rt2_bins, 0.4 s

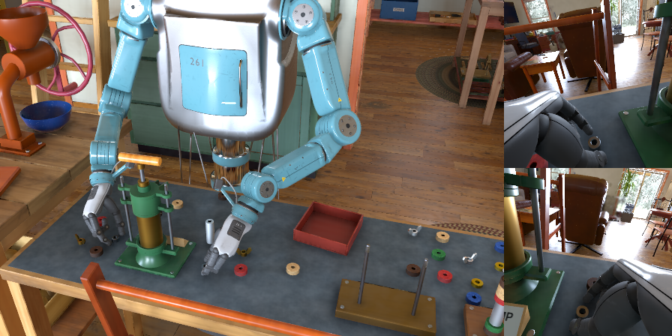R 505 -136 16, 14 51 -85, 96 -27 0, 17, tips 15 25 125, 15 69 126, 6 44 74. L 533 130 15, 12 -51 -85, -97 -22 0, 17, tips 15 -24 125, 15 -69 125, 6 -44 75. Base. Camera 1319 493 788, -82 -26 -51, -30 95 0

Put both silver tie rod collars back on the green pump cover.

0 128 128 128 128 128 128 237 128 134 128 128 122 128 128 128 128 128 128 128 128 128 128 230 128 123 128 128 132 128 128 128 128 128 128 128
